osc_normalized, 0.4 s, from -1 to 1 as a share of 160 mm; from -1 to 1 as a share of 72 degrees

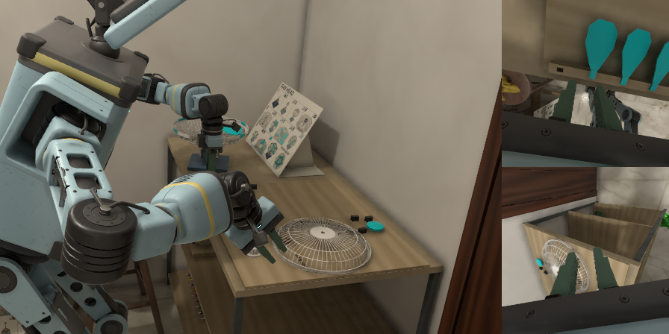R 477 -291 173, 56 22 -80, -73 -33 -60, 23. L 374 321 114, 0 0 -100, 15 -99 0, 26. Base. Camera 262 -1235 754, 14 92 -37, 99 -13 7

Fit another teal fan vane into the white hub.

[0.000, 0.000, 0.000, 0.000, 0.000, 0.000, 0.57, -0.007, -0.093, -0.221, 0.003, -0.002, 0.013, 0.52, 0.000, 0.000, 0.000]
